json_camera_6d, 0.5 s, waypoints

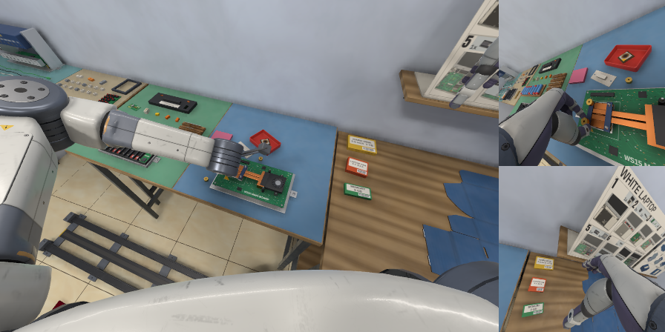R 416 -148 349, 0 59 81, 73 -55 40, 96, tips 15 -12 123, 21 106 124, 4 106 125, -13 107 122, -28 104 102. L -71 14 610, 0 59 81, 31 77 -56, 3, tips 16 -33 124, 16 -58 125, 7 -45 63, -10 -43 56, -22 -42 51. Base. Head -5 54. Camera 561, 0 -59 -81
{"right": {"position": [0.416, -0.148, 0.349], "rotation": [-0.685, -0.590, 0.427, 0.728, -0.553, 0.405], "gripper": 0.096, "thumb": [0.015, -0.012, 0.123], "index": [0.021, 0.106, 0.124], "middle": [0.004, 0.106, 0.125], "ring": [-0.013, 0.107, 0.122], "little": [-0.028, 0.104, 0.102]}, "left": {"position": [-0.071, 0.014, 0.610], "rotation": [0.950, -0.250, 0.187, 0.312, 0.767, -0.560], "gripper": 0.003, "thumb": [0.016, -0.033, 0.124], "index": [0.016, -0.058, 0.125], "middle": [0.007, -0.045, 0.063], "ring": [-0.010, -0.043, 0.056], "little": [-0.022, -0.042, 0.051]}, "base": [0.000, 0.000, 0.000], "head": [-0.089, 0.941]}

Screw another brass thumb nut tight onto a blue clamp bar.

{"right": {"position": [0.416, -0.148, 0.349], "rotation": [-0.685, -0.590, 0.428, 0.729, -0.553, 0.404], "gripper": 0.096, "thumb": [0.015, -0.012, 0.123], "index": [0.021, 0.106, 0.124], "middle": [0.004, 0.106, 0.125], "ring": [-0.013, 0.107, 0.122], "little": [-0.028, 0.104, 0.102]}, "left": {"position": [-0.072, 0.015, 0.609], "rotation": [0.675, 0.596, -0.435, -0.738, 0.543, -0.401], "gripper": 0.000, "thumb": [0.015, -0.043, 0.121], "index": [0.018, -0.048, 0.122], "middle": [0.007, -0.045, 0.063], "ring": [-0.010, -0.043, 0.056], "little": [-0.021, -0.041, 0.051]}, "base": [0.000, 0.000, 0.000], "head": [-0.089, 0.941]}
